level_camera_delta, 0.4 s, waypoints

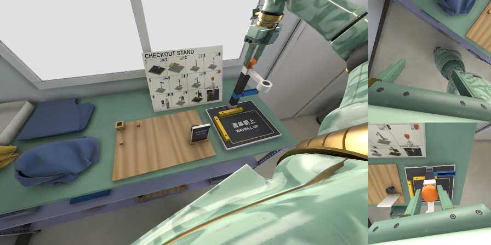R 273 246 505, 0 100 1, 90 0 43, 36. L -410 184 -99, 0 100 0, 86 0 51, 110. Base. Head -30 52. Camera 531, 0 79 61, 100 0 0

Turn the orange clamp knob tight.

R502499498499520499495 L500500499500500500500 B500500500
